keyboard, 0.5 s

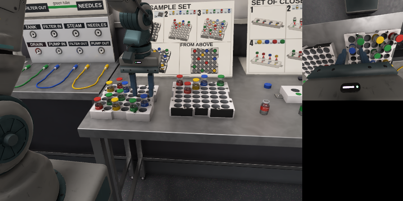R -47 349 634, 0 100 -1, -98 0 18, 40. Base. Camera 426, -3 51 86, 100 6 0

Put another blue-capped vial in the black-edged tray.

> d1 f27 x40
